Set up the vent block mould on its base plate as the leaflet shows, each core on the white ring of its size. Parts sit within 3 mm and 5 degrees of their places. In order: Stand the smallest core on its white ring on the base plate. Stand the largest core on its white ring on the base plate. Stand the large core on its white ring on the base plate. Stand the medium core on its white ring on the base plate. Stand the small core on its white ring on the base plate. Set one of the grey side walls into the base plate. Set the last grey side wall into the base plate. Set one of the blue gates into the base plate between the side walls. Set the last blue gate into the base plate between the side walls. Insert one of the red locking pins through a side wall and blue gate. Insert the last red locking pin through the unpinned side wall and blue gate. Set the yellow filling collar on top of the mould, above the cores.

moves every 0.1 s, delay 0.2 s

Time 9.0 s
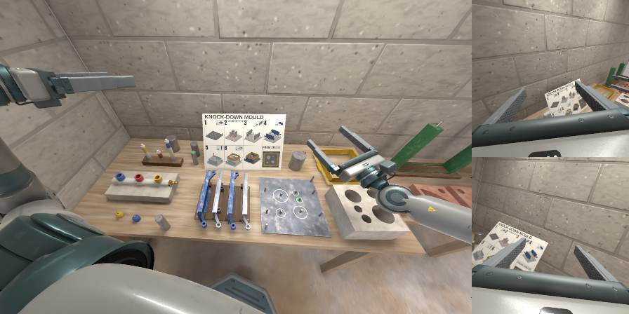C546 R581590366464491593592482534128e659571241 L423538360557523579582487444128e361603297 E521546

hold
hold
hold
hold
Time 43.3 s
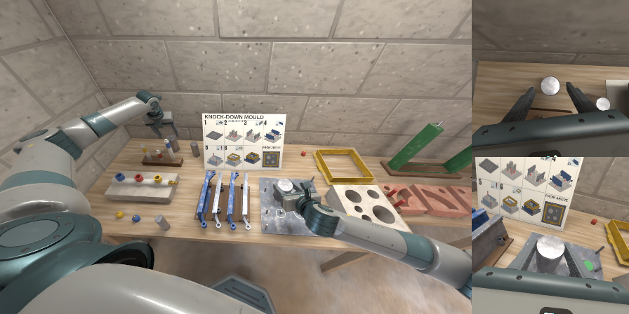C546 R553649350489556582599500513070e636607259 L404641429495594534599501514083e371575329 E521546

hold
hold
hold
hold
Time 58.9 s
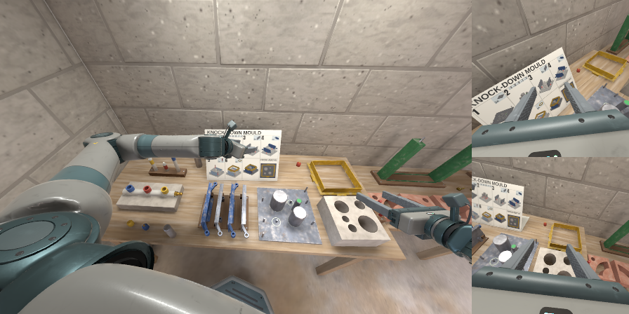C546 R618623322495557582600500506084e662563195 L512623387548558566581500441073e394588343 E521546

R499477499e500477503 L499477499e501477499
R499481499e500478503 L499481499e501479499
L499488499e501485499
hold
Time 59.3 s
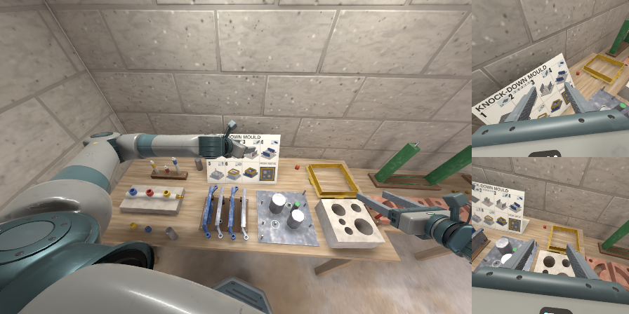C546 R618623322495557582600500506084e662563195 L512623387548558566581500441073e394588343 E521546

hold
hold
hold
R499498499 B500498504
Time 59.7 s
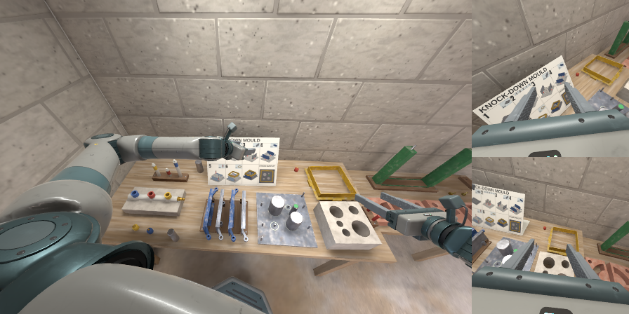C546 R618625322495557582600500506084e662564196 L512625387548558566581500441073e394588343 E521546

B498490516
B496478534
B495467550
B495459561
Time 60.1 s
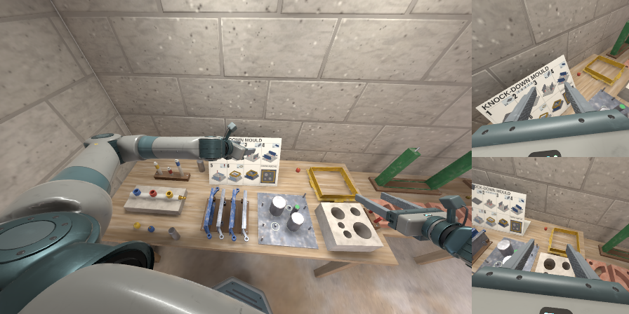C546 R618624322495558582600500506084e662564193 L512625387548558566581499441073e396588344 E521546

B494456565
B494458564
B495465555
B497475540
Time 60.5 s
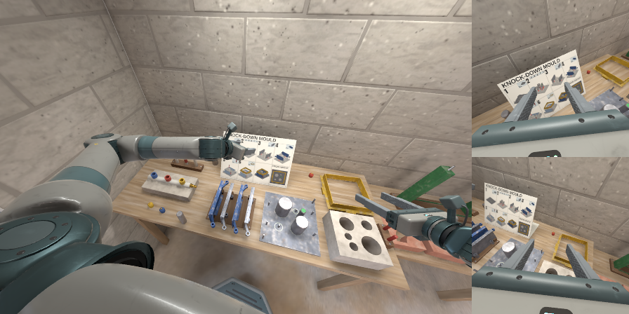C546 R618624322495557582600500506084e662564196 L512624387549558566581500441073e394588343 E521546

B499488521
hold
hold
hold
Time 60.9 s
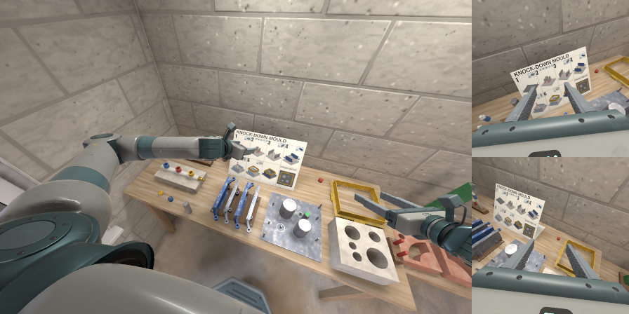C546 R617625323495557582600500506084e661564197 L511625388548558566581500441073e393588343 E521546

hold
hold
hold
hold
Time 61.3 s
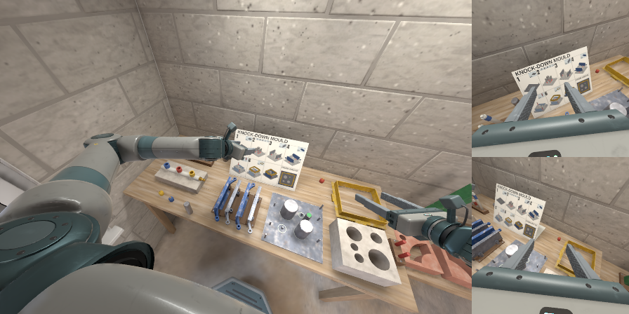C546 R618624322495558582600500506084e662564195 L512625387549558566581499441073e395588343 E521546

hold
hold
hold
hold
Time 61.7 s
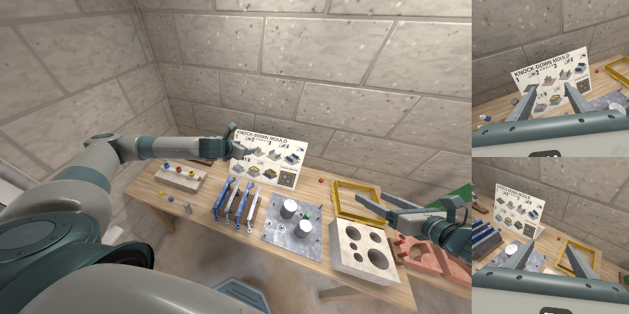C546 R618625322495557582600500506084e662564195 L512625387548558566581500441073e394588343 E521546

hold
E496502
E476509
E445521
E414532
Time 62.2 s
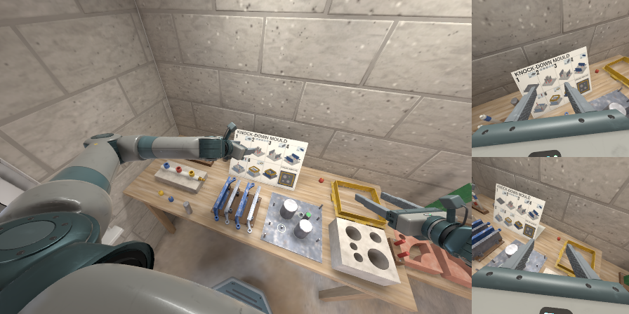C546 R618625323495557582600500507084e662564196 L511625387548558566581500441073e394588343 E521546

E398538
E404536
E431526
hold
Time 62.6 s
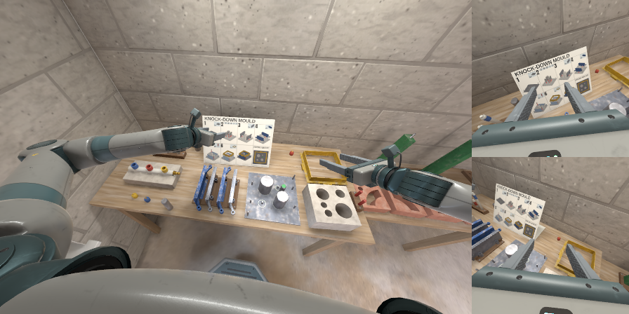C552 R588622353472557577594500534084e665562244 L467623386528558577594500466073e367586310 E505552

hold
hold
hold
hold
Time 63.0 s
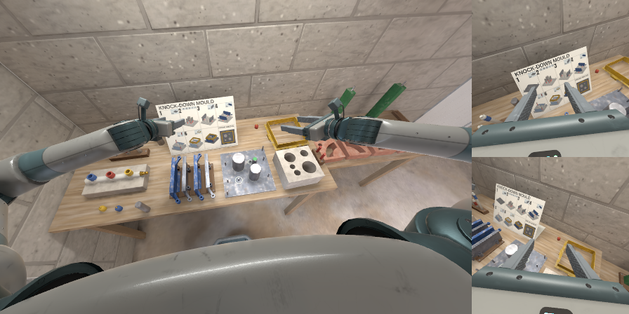C557 R557621372455557568584500555084e658560283 L432621376509558581599500489073e352585279 E492557

hold
L491505501500499500484
L480512504
L465522509500497500500
L453530512500496500500
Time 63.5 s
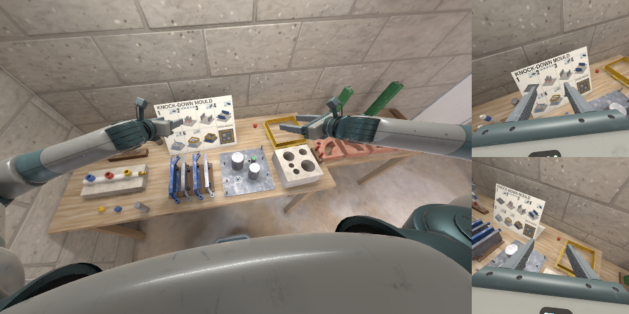C557 R556621372455557568583500555084e657560284 L430622376509558581599500490058e352585278 E491557

L443536515500495500500
L438539516501494500500
L436540517501493500500
L436540517501492500500
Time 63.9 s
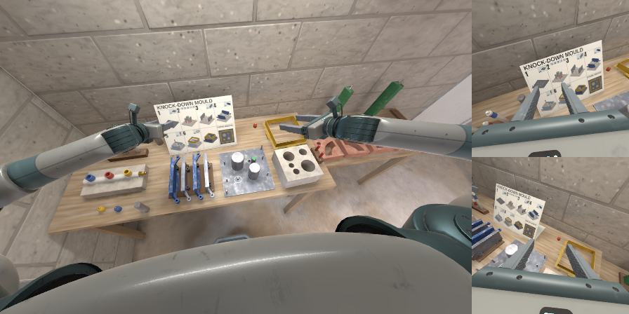C557 R556621372455557568583500555084e657560284 L419629379506558581600500493057e348585271 E491557

L436541517500491500500
L438542518500491501500
L443545521500492501500
L450549525500492501500
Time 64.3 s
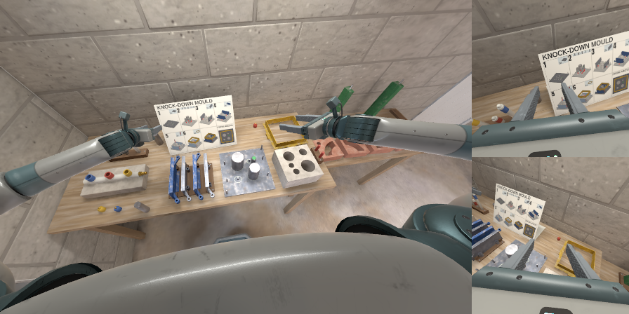C557 R556621372455557568583500555084e657560284 L397644386499558582600499502057e346587265 E491557

L459554530500493500500
L468555532500493500500
L479550530
L487541526501496500500
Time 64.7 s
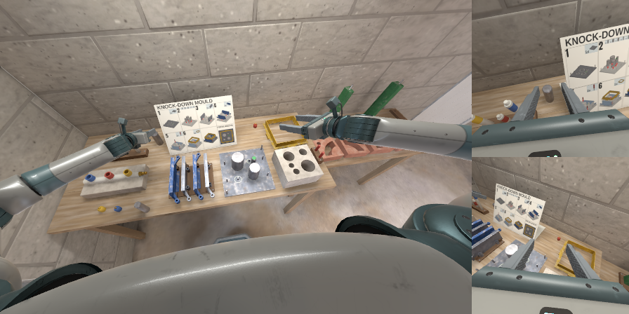C557 R556621372455557568583500555084e657560284 L381660394492558581599500510057e349592267 E491557

L494527517
L498515509
L500505504500499501500
L500501501
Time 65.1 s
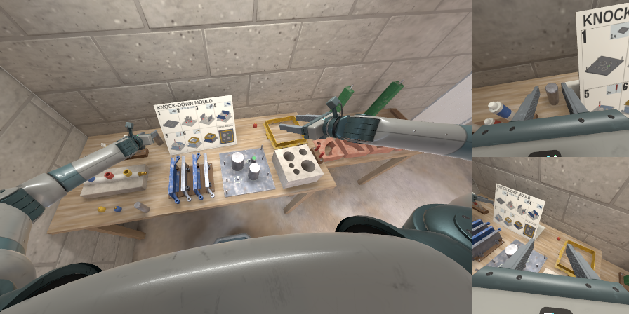C557 R556621372455558568583500555084e657560284 L376673402489557581599500514057e357600273 E491557

hold
hold
hold
hold
hold
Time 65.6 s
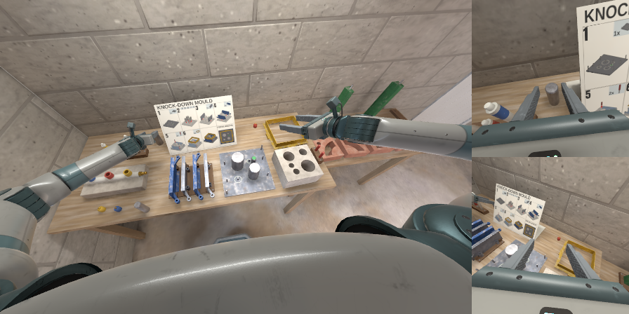C557 R556621372455557568583500555084e657560284 L376673403488557581599500515057e358601274 E491557

L501499499
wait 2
L500506504500500499500
L499513509
L499522515
L498526518
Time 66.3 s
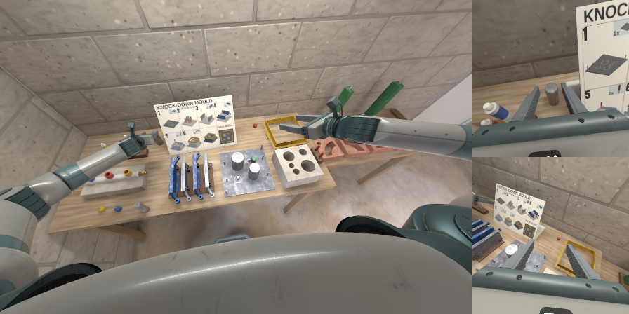C557 R556621372455557568583500555084e657560284 L377674403488557581599500515057e359601275 E491557

L498525517
L498520513
L498513508
L499507504
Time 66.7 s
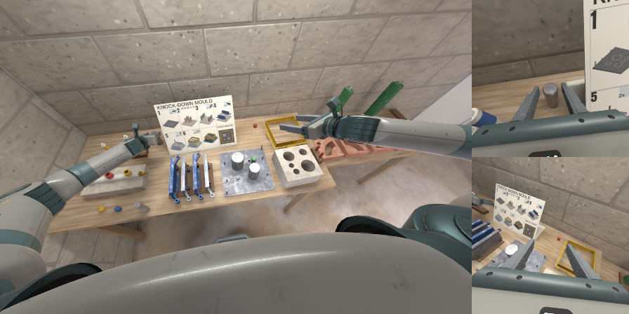C557 R556621372455558568583500555084e657560284 L376681409488558581599500514057e365605280 E491557

hold
hold
hold
L500499499500500500460
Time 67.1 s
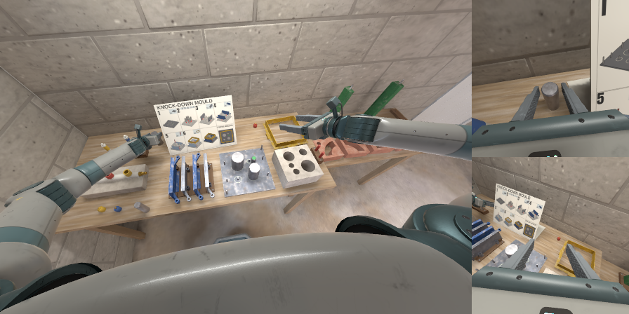C557 R556621372455557568583500555084e657560284 L376685411488558581599500515057e368607282 E491557

L500499499501500500460
L500499499501500500460
L500499499500500500490
L500499499500500500490
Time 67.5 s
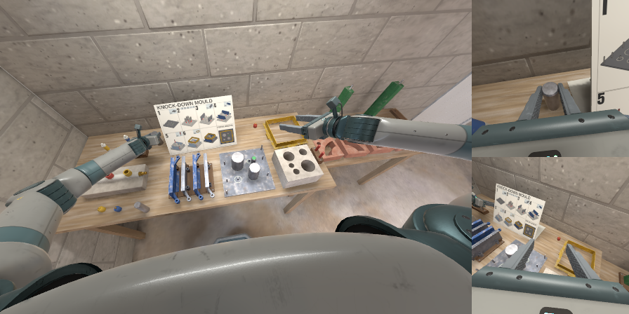C557 R556621372455557568583500555084e657560284 L376685411488558581599500515041e368607282 E491557

L500499499500500500490
hold
hold
hold
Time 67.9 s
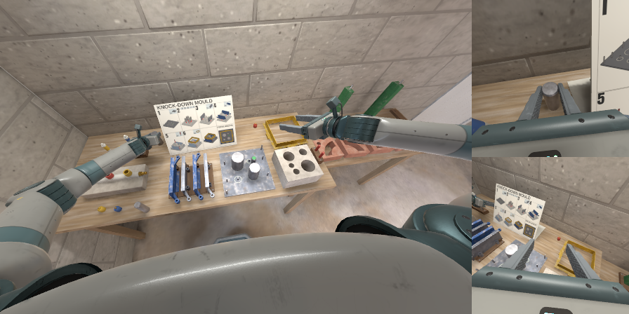C557 R556621372455557568583500555084e657560284 L376685411488558581599500515041e368607282 E491557

hold
L500491499
L500482499
L500470496
L501461490
L504457474
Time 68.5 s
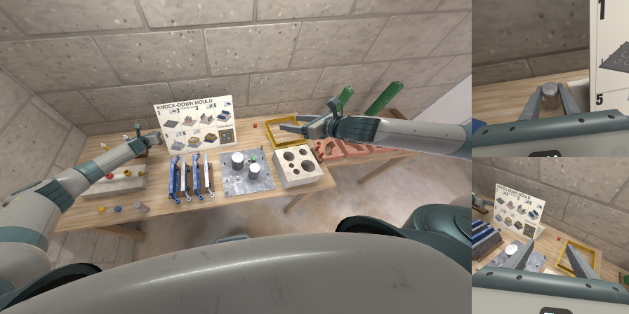C557 R556621372455558568583500555084e658560284 L376683411488557581599500515041e367606281 E491557

L509455460501501500500
L517457448501502500500
L526459443501504500500
L538464445500506499500
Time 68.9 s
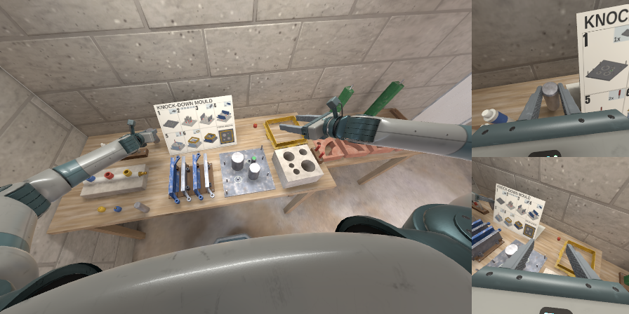C557 R556621372455557568583500555084e658560283 L377672405488558581599500515041e359600276 E491557

L549469450500507500500
L560474459500509500500
L569479466501510500500
L574483474501510500500
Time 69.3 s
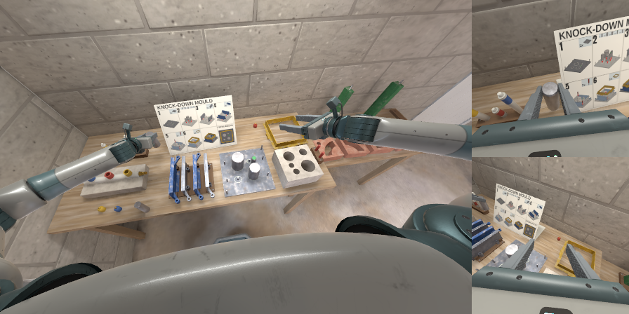C557 R556621372455557568583500555084e658560284 L389660387493558581600500509041e350594265 E491557

L577486479501510499500
L578488483500510499500
L578489485500509499500
L578490484500508500500
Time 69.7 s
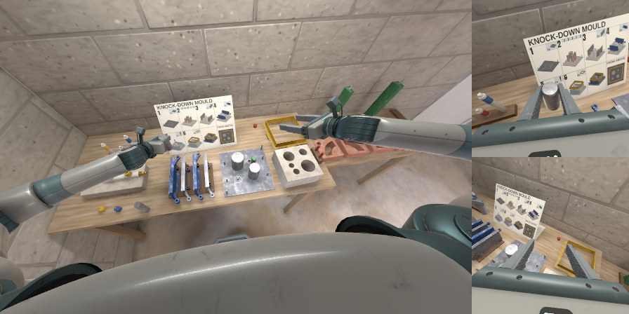C557 R556621372455557568583500555084e657560284 L411655379501557582600500499041e351596265 E491557

L578491483500506500500
L576492480501505500500
L575495477501505500500
L574500473500506500500
